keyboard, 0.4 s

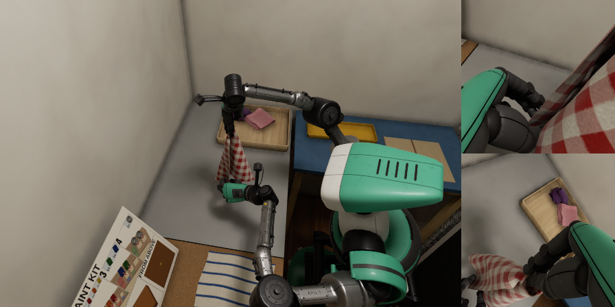R -4 684 747, 10 98 -20, -14 21 97, 0, tips 13 41 125, 25 48 125, 5 53 125, -10 43 56, -22 42 51. L -13 914 700, -17 58 79, 98 0 21, 11, tips 15 -33 125, 24 -59 126, 6 -59 126, -10 -40 66, -22 -39 59. Base. Camera 1861, 0 73 68, 100 0 0

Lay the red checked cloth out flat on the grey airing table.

L> x11 thumb 0 -6 0 index 0 8 -1 middle 0 7 0
